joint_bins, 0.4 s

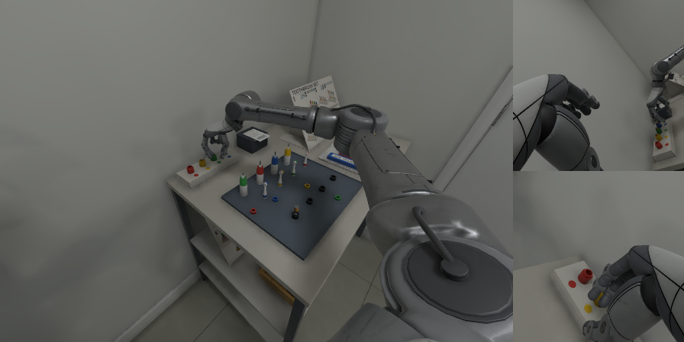R joints 70 61 -63 85 96 -51 -11, 771 -270 122, 4 6 -100, 70 72 7, 26, tips 15 29 134, 26 72 136, 7 71 135, -11 44 69. L joints 42 31 24 133 80 -93 4, 561 225 370, 42 -51 -75, -44 61 -66, 104, tips 9 10 133, 25 -112 135, 6 -113 135, -11 -113 131. Torso joints 676. Base. Head -32 37. Camera 129 -47 548, 67 -42 -61, -53 -85 0

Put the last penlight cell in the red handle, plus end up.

114 179 131 193 133 138 142 65 128 128 128 127 128 128 128 128 128 128 127 129 129 129 128 127 128 128 129 255 128 128 128 128 128 128 128 128 128 128 128 128 126 128 128 128 128 128
